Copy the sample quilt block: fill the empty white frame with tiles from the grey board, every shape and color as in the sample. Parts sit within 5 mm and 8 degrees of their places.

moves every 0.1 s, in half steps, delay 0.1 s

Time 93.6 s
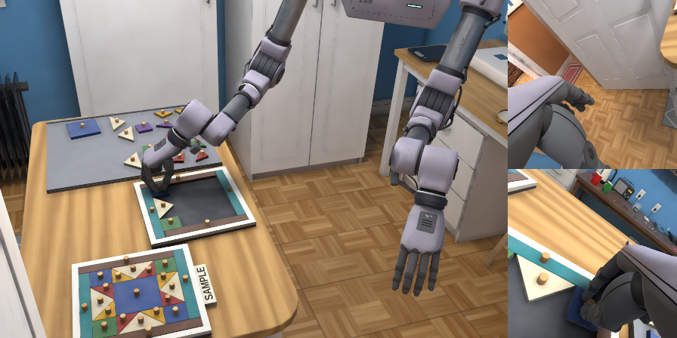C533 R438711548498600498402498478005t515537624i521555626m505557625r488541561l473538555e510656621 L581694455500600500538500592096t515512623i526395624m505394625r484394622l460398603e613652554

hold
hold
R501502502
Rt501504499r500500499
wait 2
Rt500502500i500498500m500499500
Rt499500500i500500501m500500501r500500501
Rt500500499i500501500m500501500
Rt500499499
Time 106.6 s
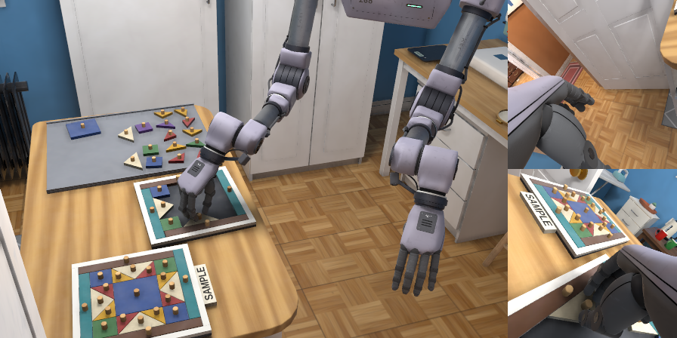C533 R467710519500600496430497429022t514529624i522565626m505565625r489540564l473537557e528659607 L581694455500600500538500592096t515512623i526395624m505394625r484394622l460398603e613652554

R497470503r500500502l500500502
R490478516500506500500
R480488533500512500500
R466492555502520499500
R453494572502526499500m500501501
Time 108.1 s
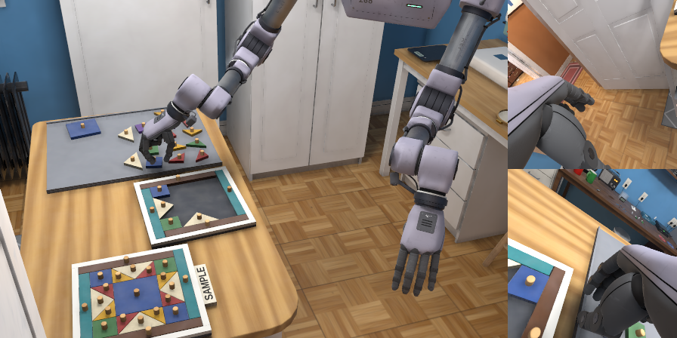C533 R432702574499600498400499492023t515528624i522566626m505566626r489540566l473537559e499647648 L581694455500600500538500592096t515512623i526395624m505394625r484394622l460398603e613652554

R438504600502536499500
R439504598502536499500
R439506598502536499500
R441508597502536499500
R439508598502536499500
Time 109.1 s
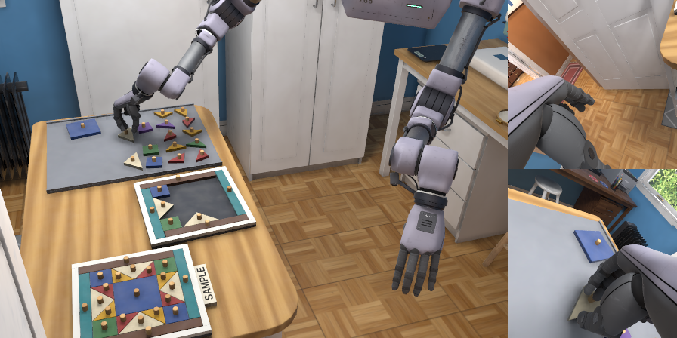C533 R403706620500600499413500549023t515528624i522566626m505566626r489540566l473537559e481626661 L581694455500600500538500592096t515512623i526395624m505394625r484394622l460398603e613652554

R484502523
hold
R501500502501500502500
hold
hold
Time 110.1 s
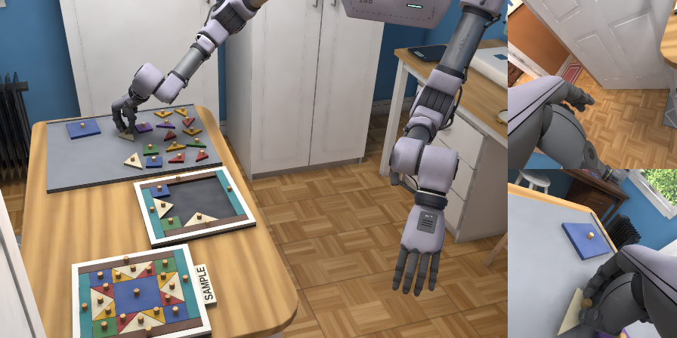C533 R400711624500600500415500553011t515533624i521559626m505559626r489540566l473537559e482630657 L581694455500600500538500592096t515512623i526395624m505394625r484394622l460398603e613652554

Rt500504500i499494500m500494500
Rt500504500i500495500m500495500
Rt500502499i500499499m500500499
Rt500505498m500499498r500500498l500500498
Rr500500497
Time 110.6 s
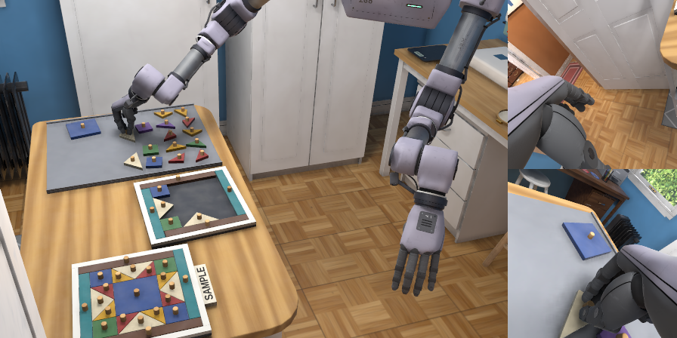C533 R400711624500600500415500553006t515534625i521554625m505556625r489540566l473537559e483630656 L581694455500600500538500592096t515512623i526395624m505394625r484394622l460398603e613652554

Rt500506499i500497500m500497500r500500497l500500497
Ri500496499m500496499r500500497
hold
Rt501505499i500497499r500501499l500501499
R500490500
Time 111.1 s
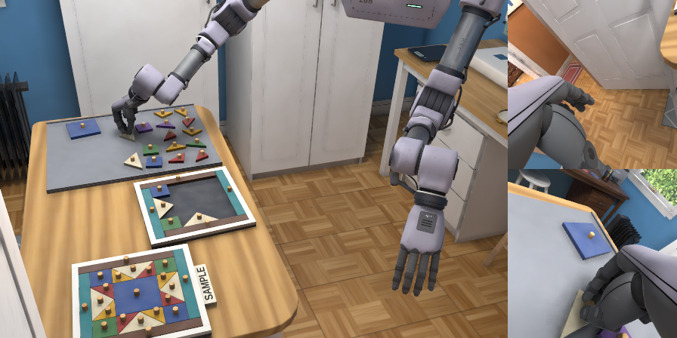C533 R400711624500600500415500553005t515535625i521554625m505556625r489541561l473538556e483630656 L581694455500600500538500592096t515512623i526395624m505394625r484394622l460398603e613652554

R500476500
R498458501
R500448500
R507460490500494500500
R515484480499486498500
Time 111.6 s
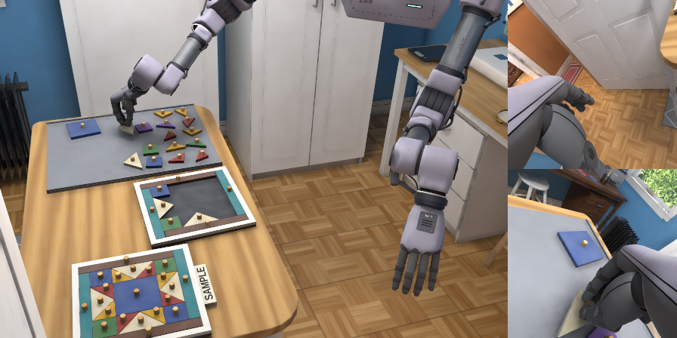C533 R400703624499600500415499553005t515535625i521554625m505555625r488541561l473538555e479622661 L581694455500600500538500592096t515512623i526395624m505394625r484394622l460398603e613652554

R528498465499478498500
R535496456500470500500
R540494447500466500500
R544496443499462498500
R547496439499460498500
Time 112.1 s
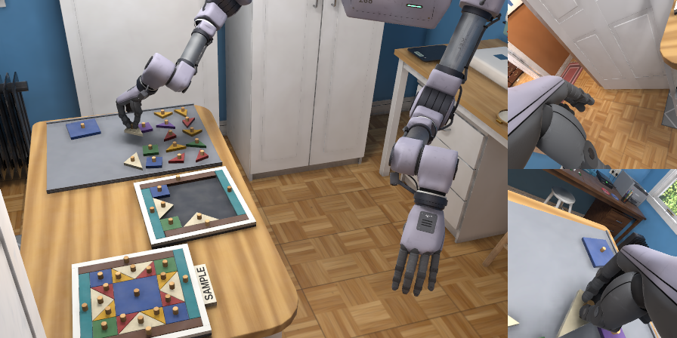C533 R409701612500600500404500528005t515535625i521554625m505555625r488541561l473538555e479618666 L581694455500600500538500592096t515512623i526395624m505394625r484394622l460398603e613652554

R548496441500460500500
R545496440498460501500
R545498440497460499500
R545500440499460498500
R548500441500460500500
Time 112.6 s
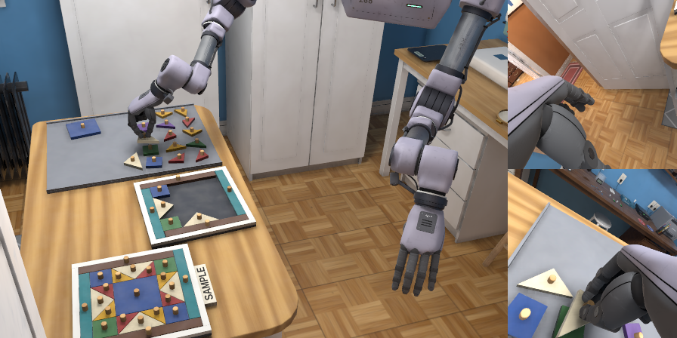C533 R420700598500600500400500496005t515535625i521554625m505555625r488541561l473538555e482621667 L581694455500600500538500592096t515512623i526395624m505394625r484394622l460398603e613652554

R545500440498460501500
R547500439498460501500
R545502440499460498500
R547502439499460498500
R545504440498460501500
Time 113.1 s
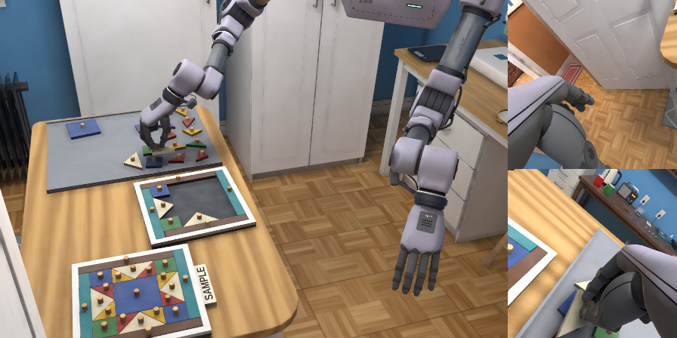C533 R434700582500600500409500458005t515535625i521554625m505555625r488541561l473538555e490631665 L581694455500600500538500592096t515512623i526395624m505394625r484394622l460398603e613652554

R547504439498460501500
R548504441500460500500
R546504442499460498500
R545506440499460498500
R545506440498460501500
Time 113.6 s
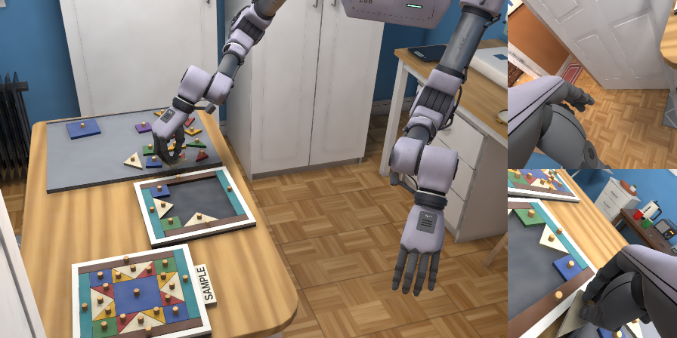C533 R445701568500600499427500431005t515535625i521554625m505555625r488541561l473538555e496640660 L581694455500600500538500592096t515512623i526395624m505394625r484394622l460398603e613652554

R543506445498464501500
R540506451500468500500
R530504460500474500500
R521506473500480500500
R510520489
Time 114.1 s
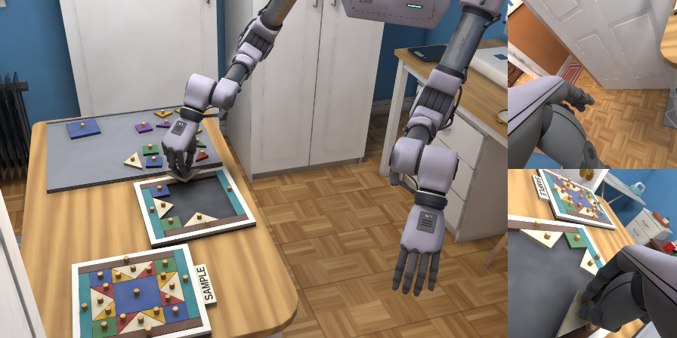C533 R455703555499600499449499414005t515535625i521554625m505555625r488541561l473538555e503648650 L581694455500600500538500592096t515512623i526395624m505394625r484394622l460398603e613652554

R503530497499496498500
R500524500
hold
R500502500
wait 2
R501500497503494501500
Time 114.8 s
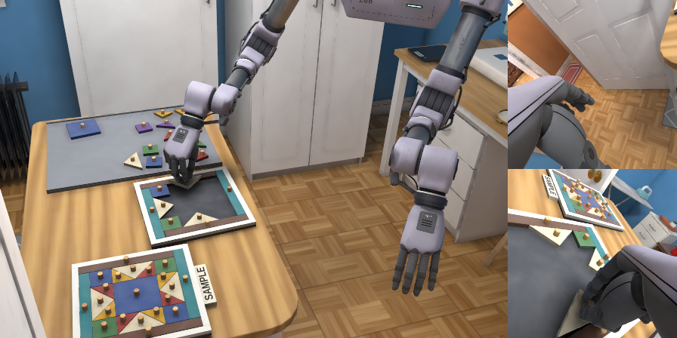C533 R456707554500600499452499412005t515535625i521554625m505555625r488541561l473538555e505650648 L581694455500600500538500592096t515512623i526395624m505394625r484394622l460398603e613652554

R503504497504488500500
R501508497
R500512500
R500514500
R500512500
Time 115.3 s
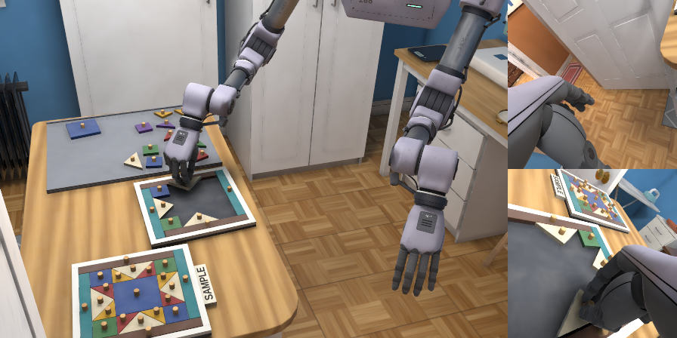C533 R456709554500600501457501410005t515535625i521554625m505555625r488541561l473538555e505651646 L581694455500600500538500592096t515512623i526395624m505394625r484394622l460398603e613652554

R496508502
R494504505
R494502505t499505498i500498499r500500499
R495500504
R497502503
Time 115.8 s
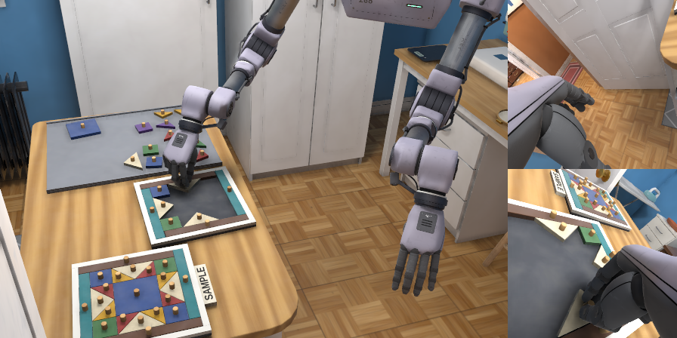C533 R455711555500600501457501410005t515535625i521554625m505555625r488541561l473538555e505650646 L581694455500600500538500592096t515512623i526395624m505394625r484394622l460398603e613652554

hold
hold
R500502500
hold
hold
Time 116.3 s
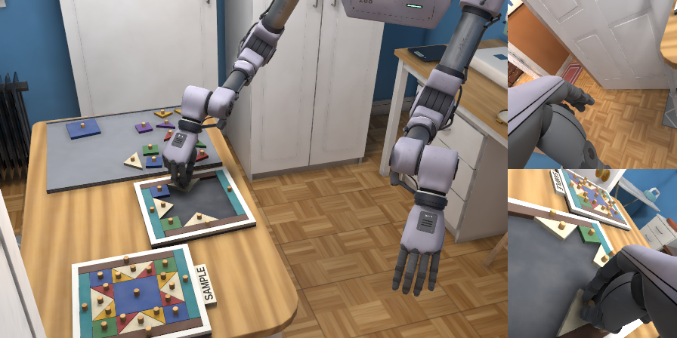C533 R455711555500600501457501410005t515535624i521554625m505555625r488541560l473538555e505651646 L581694455500600500538500592096t515512623i526395624m505394625r484394622l460398603e613652554

Rt500504499i500498500m500498499
R501500502500498500500t500501500i500499500m500499500
Rt500499500i500501500m500501500
hold
Rt500499500i500501500m500501500
Rt500499500i500501500m500501500
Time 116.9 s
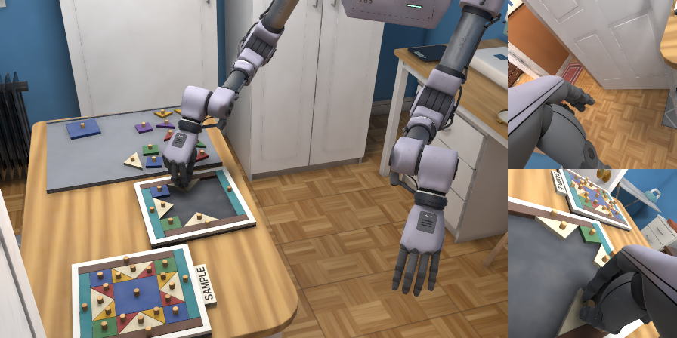C533 R455711555500600501458501409008t515534624i521556626m505558626r488541560l473538555e505650647 L581694455500600500538500592096t515512623i526395624m505394625r484394622l460398603e613652554

Rt500497500i500503500m500503500
R500496500t500493500i501509499m500509499r500500502l500500501
R500490500i501509500r500499504l500499503
R499484498500502500500t500497500m500505500r500499504l500499503
R499476498r500499503l500500503
R496470502r500500502
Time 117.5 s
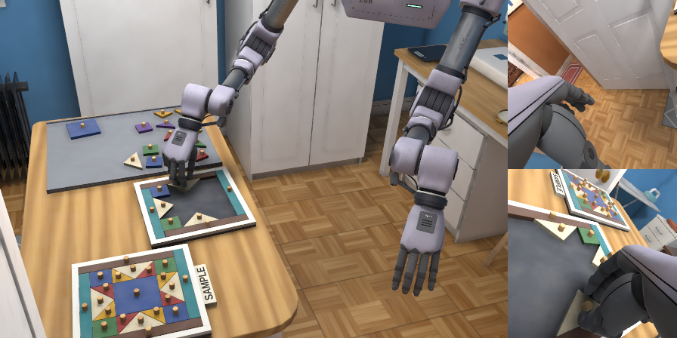C533 R455708555500600501457501410024t515528624i522566625m505566625r489540565l473538559e504650647 L581694455500600500538500592096t515512623i526395624m505394625r484394622l460398603e613652554

R485476511500496500500l500500501
R471486519500490500500
R458490532500486500500
R443488543500482500500
R433488555500478500500
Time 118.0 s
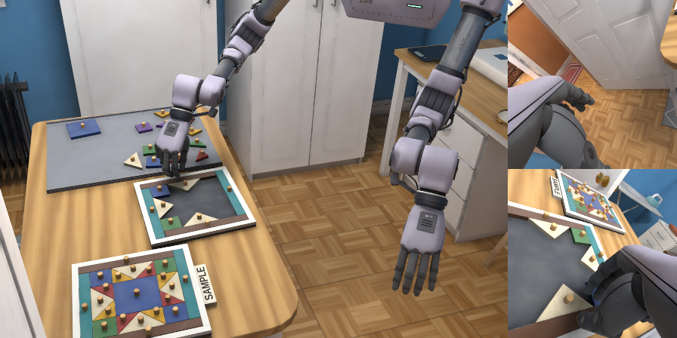C533 R447704561500600501465501406023t515528624i522566626m505566625r489540566l473538560e492640654 L581694455500600500538500592096t515512623i526395624m505394625r484394622l460398603e613652554

R430490563500476500500
R437494566500476500500
R442496570499474498500
R450500573499474498500
R457502574500476500500
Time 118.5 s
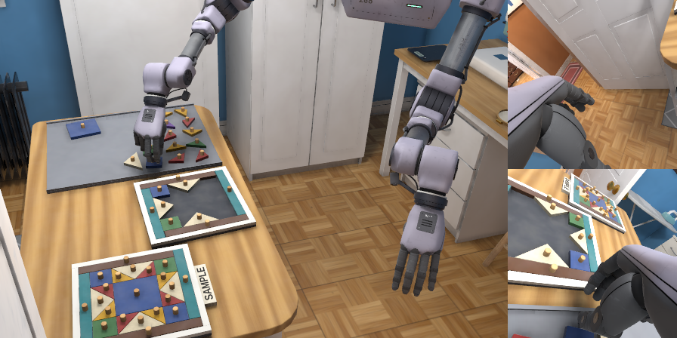C533 R430703578500600500487500401023t515528624i522566626m505566625r489540566l473538560e474617660 L581694455500600500538500592096t515512623i526395624m505394625r484394622l460398603e613652554

R467508577500476500500
R472510579499476498500
R481512574499476498500
R486512566499478498500
R491512552499484498500
